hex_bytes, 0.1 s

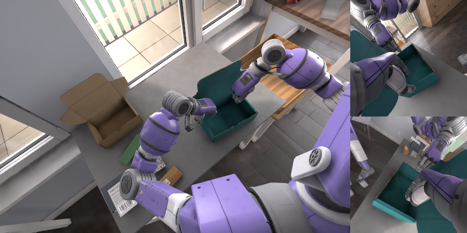R 184 674 395, 5 100 2, -89 6 -46, 0, tips 15 47 120, 17 55 122, 7 44 66, -10 42 58. L 33 678 318, -1 100 0, -89 -1 -45, 21, tips 15 -22 124, 15 -72 125, 7 -43 71, -10 -41 64. Base. Camera 795, -13 89 44, 99 14 0

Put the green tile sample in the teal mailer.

800800800800800800FFF7EE7B98317EE84E83A8007FD7F08008097EB8008008008047F6800C8780080080080080080080080080080080980C800800800
